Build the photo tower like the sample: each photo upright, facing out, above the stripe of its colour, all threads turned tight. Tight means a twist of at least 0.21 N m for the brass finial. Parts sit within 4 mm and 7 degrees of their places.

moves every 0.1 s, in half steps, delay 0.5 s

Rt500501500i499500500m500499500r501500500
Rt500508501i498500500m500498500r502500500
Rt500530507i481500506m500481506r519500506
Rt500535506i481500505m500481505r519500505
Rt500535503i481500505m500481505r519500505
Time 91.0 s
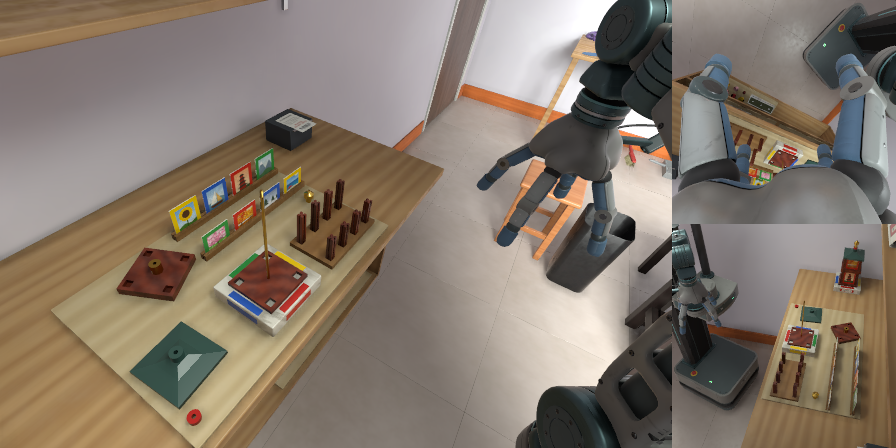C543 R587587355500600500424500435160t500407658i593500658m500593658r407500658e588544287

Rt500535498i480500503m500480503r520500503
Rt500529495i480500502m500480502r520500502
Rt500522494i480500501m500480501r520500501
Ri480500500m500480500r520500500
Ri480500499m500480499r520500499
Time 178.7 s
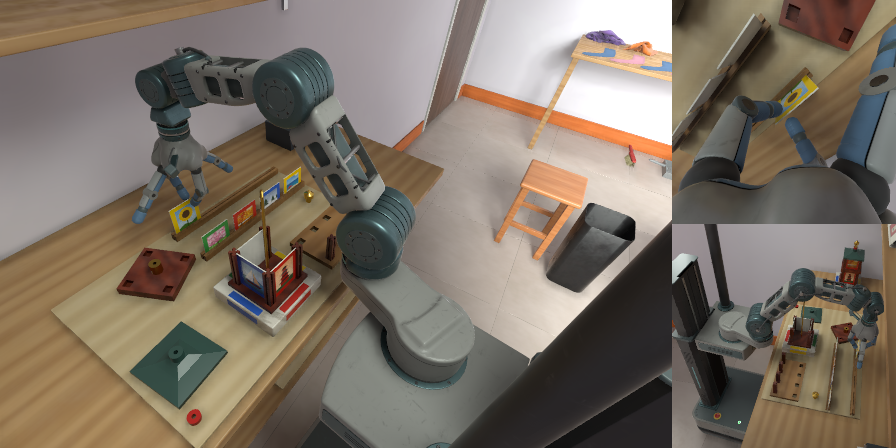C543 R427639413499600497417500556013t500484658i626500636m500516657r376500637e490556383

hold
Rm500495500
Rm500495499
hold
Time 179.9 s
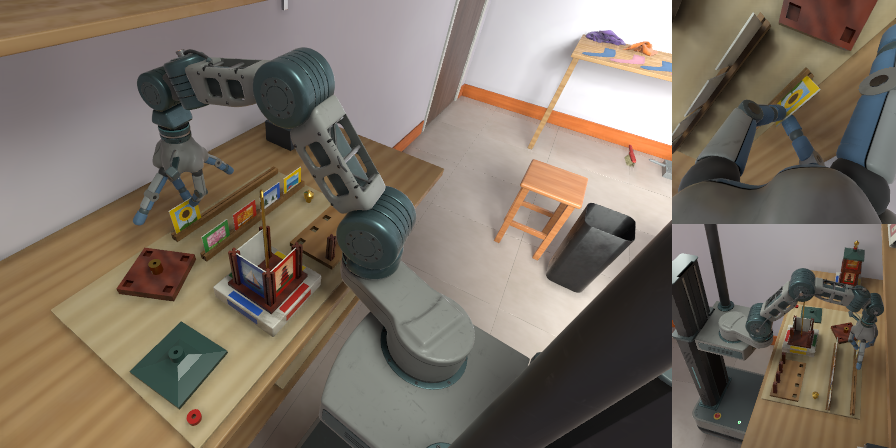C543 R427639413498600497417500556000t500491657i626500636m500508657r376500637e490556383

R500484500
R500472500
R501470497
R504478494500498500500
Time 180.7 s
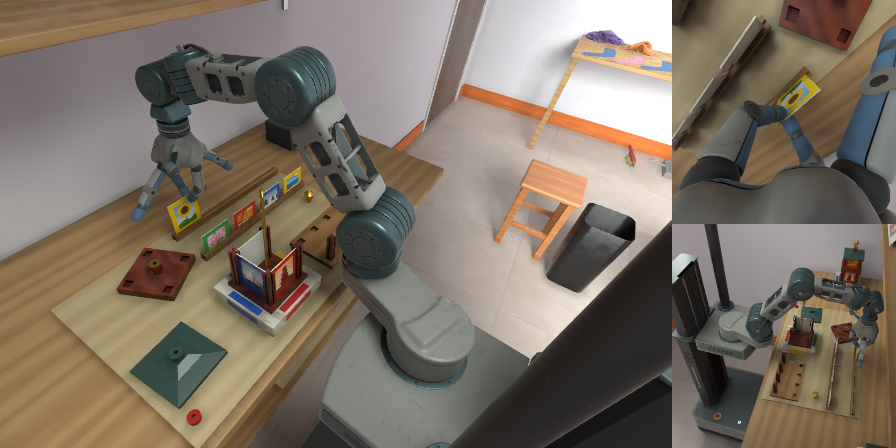C543 R427635413498600497417500556000t500492657i626500636m500509657r376500637e491555382

R543438446502438499500
R543428451499432498500
R541420462499432498500
R539414469499438498500
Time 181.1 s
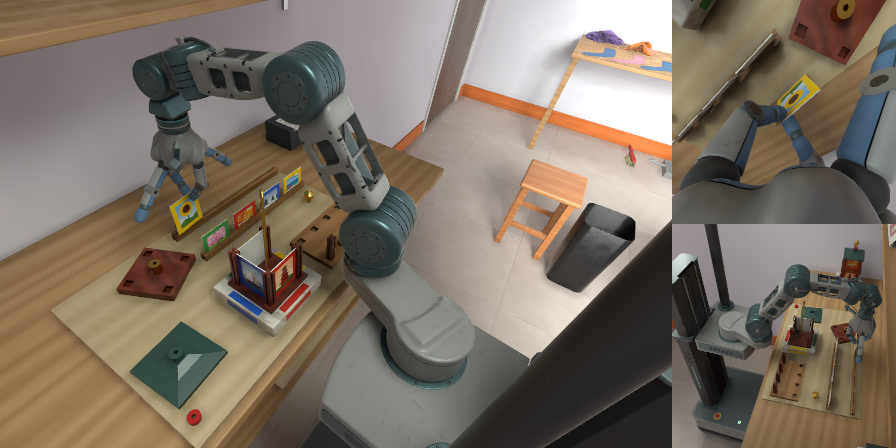C543 R432628405500600499408500538000t500492657i626500636m500509657r376500637e497551379

R541406473499460498500
R541404479499478498500
R545410482499474498500
R548424485499458498500
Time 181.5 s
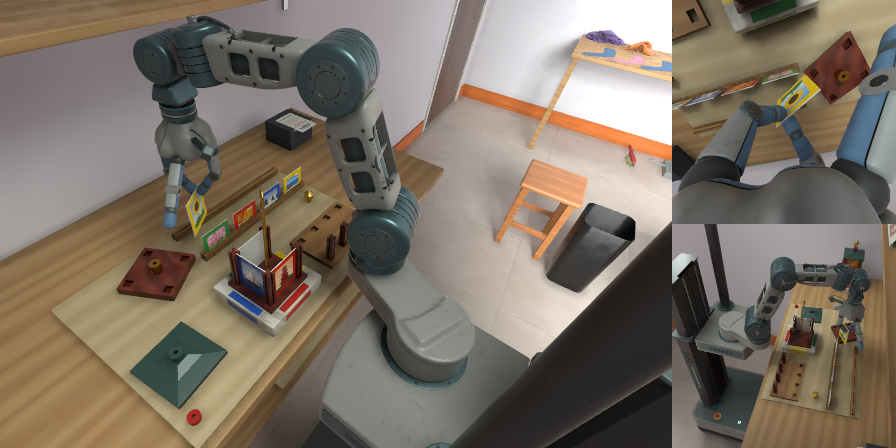C543 R440615397500600500400500497000t500492657i626500636m500509657r376500637e509545373

R552444486499444498500
R556466484500436500500
R563492479499434498500
R568512471499438498500
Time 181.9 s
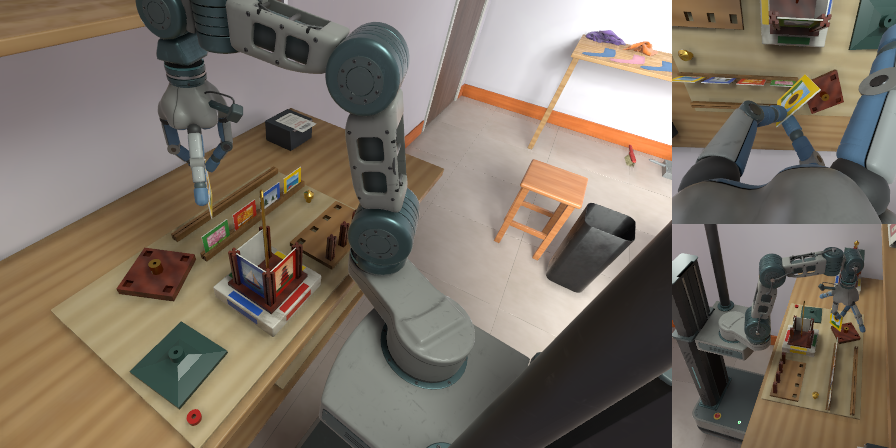C543 R451594391500600500405500468000t500492657i626500636m500509657r376500637e517542370

R568532465499454498500
R565544463500472500500
R556546467500488500500
R543542472499496498500
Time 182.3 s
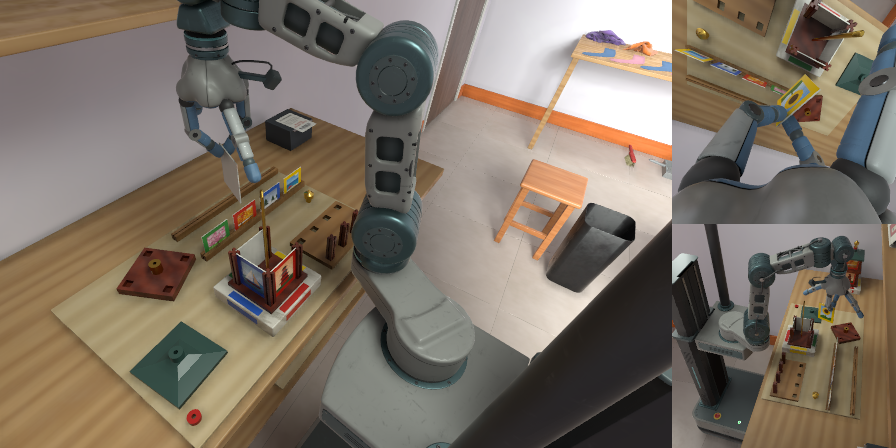C543 R461588388500600500426500433000t500492657i626500636m500509657r376500637e528541368

R528534478
R519526484
R510518494500500500500
R504514499
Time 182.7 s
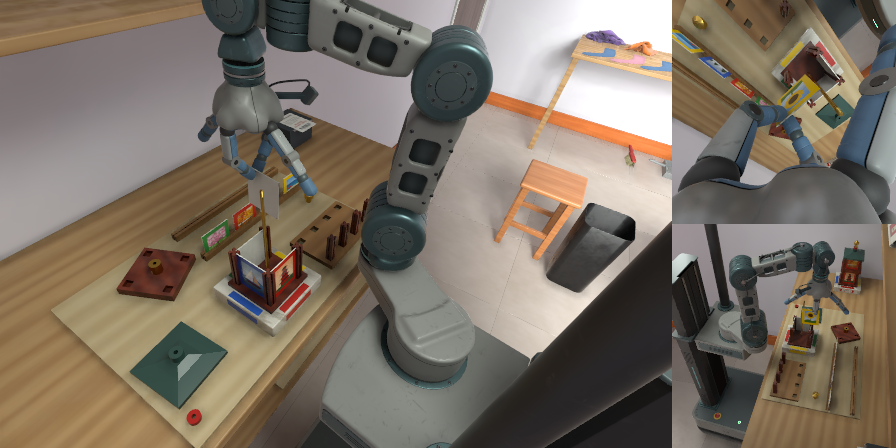C543 R476597380499600500444500417000t500492657i626500636m500509657r376500637e545541366

hold
R500504500
hold
hold
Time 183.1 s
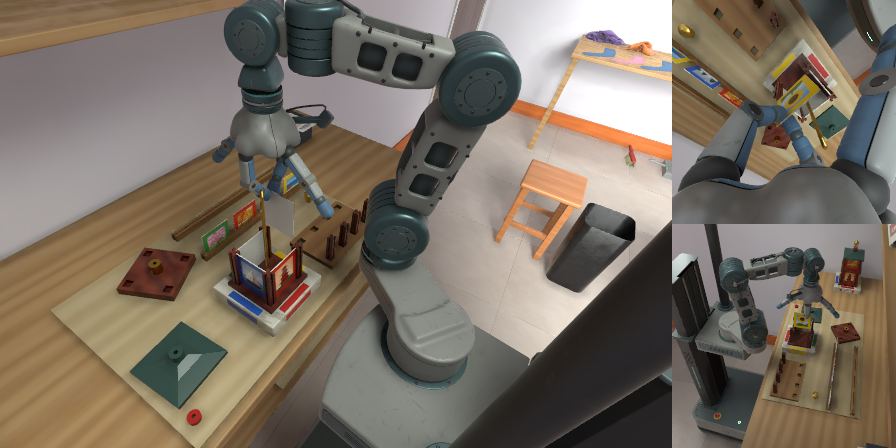C543 R479602377500600500444500417000t500492657i626500636m500509657r376500637e550542366

hold
R500502500
R502504499500502500500
R502506499
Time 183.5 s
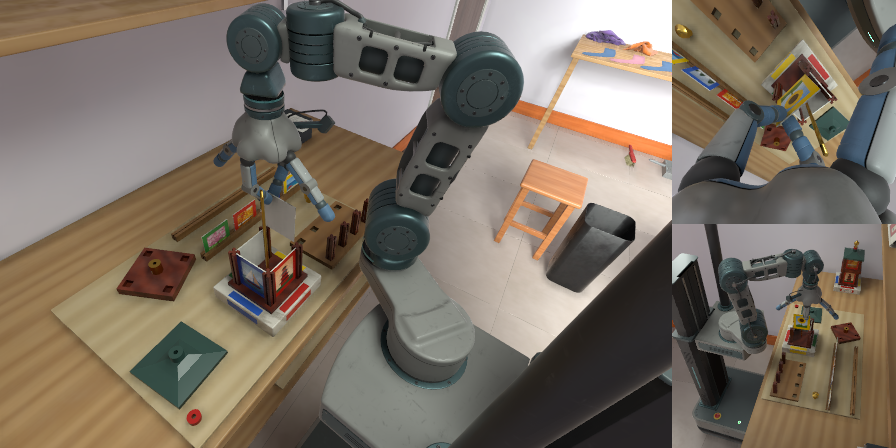C543 R479603377500600500444500417000t500492657i626500636m500509657r376500637e550542366

R502506499
R502506499
R504504499
R506504498
R504506499
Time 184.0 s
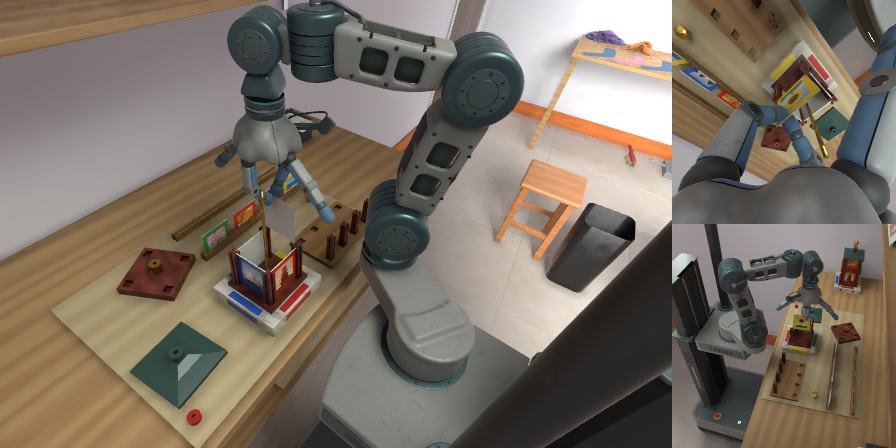C543 R480604377500600500443500418000t500492657i626500636m500509657r376500637e551542366

R500508500
R498508501
R498506501
R498504501
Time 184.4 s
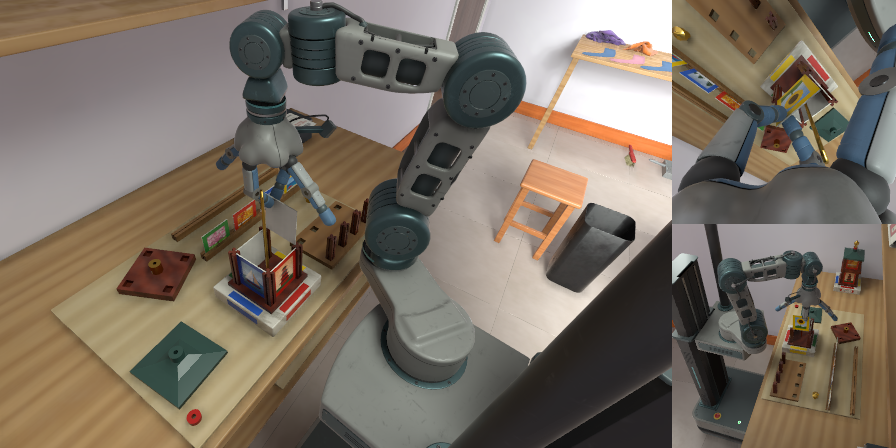C543 R480605377500600500443500418000t500492657i626500636m500509657r376500637e552542366

hold
hold
hold
R497520503497500497500
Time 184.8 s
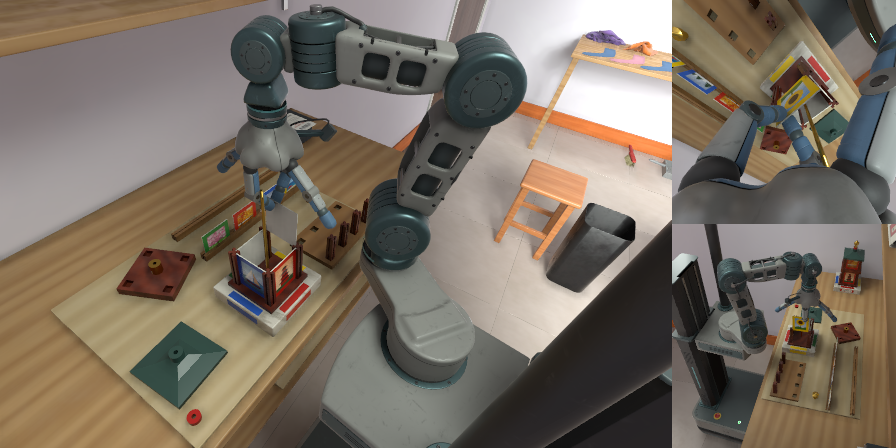C543 R480607377500600500443500418000t500492657i626500636m500509657r376500637e551542366

R493542505494500491500
R493558505
R496562501
R502560499500500500500
R502554499
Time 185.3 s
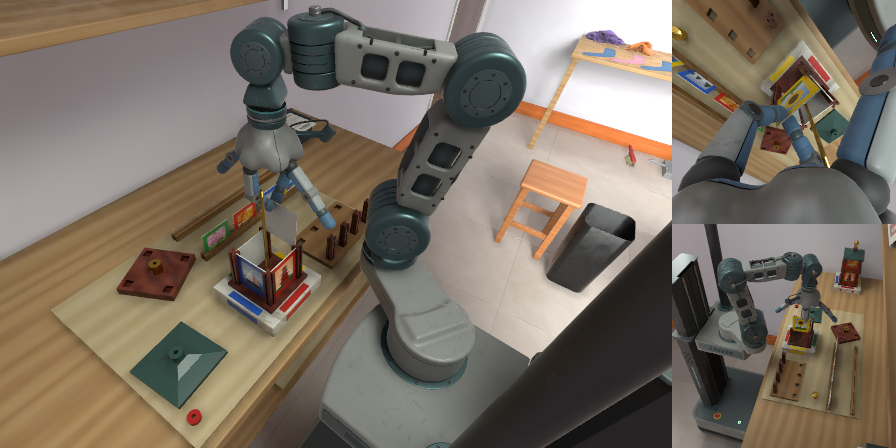C543 R480607377500600500444500417000t500492657i626500636m500509657r376500637e550542366

R498544501
R500530500
R502516499
hold
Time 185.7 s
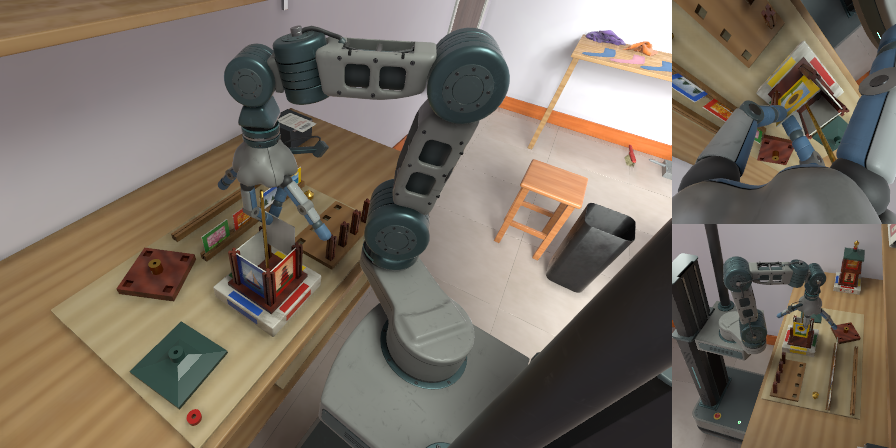C543 R479620378504600497443500418000t500492657i626500636m500509657r376500637e546541367

hold
hold
Rt500493500m500505501
hold
